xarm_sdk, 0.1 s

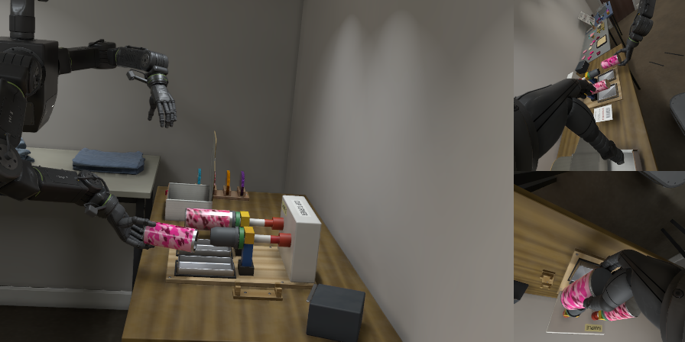R 413 -274 109, 96 -26 -6, 3 33 -94, 50, tips 13 8 105, 18 70 105, 3 72 105, -11 67 102, -23 66 92. L 422 140 330, -4 0 -100, -34 94 1, 81, tips 12 21 98, 18 -99 98, 3 -100 100, -11 -100 96, -23 -96 80. Base. Camera 375 -1784 624, 19 96 -22, 98 -17 9
right.set_servo_cartesian([413.3, -274.4, 108.9, -93.9, 19.0, -106.1])
right.set_gripper_position(528)
right.move_thumb(12.9, 8.4, 104.7)
right.move_index(18.2, 70.0, 105.5)
right.move_middle(3.1, 72.0, 105.5)
right.move_ring(-10.9, 67.5, 102.0)
right.move_little(-23.4, 66.2, 91.8)
left.set_servo_cartesian([422.2, 140.1, 330.3, 179.5, -2.1, -160.1])
left.set_gripper_position(850)
left.move_thumb(12.3, 21.1, 98.1)
left.move_index(17.6, -99.3, 98.1)
left.move_middle(2.9, -100.0, 99.8)
left.move_ring(-10.7, -100.3, 96.2)
left.move_little(-23.3, -96.1, 79.6)
base.move(0.0, 0.0, 0.0)

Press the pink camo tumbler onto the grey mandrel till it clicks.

right.set_servo_cartesian([428.1, -262.9, 105.4, -91.2, 10.6, -98.6])
right.set_gripper_position(372)
right.move_thumb(13.7, 49.2, 91.7)
right.move_index(17.0, 47.7, 101.0)
right.move_middle(3.4, 55.1, 101.5)
right.move_ring(-10.4, 60.7, 101.0)
right.move_little(-23.3, 66.0, 91.8)
left.set_servo_cartesian([422.2, 139.9, 330.3, 179.5, -2.1, -160.1])
left.move_thumb(12.2, 21.2, 98.1)
left.move_index(17.6, -99.5, 97.8)
left.move_middle(2.9, -99.6, 99.6)
left.move_ring(-10.7, -100.4, 96.3)
left.move_little(-24.1, -96.6, 79.1)
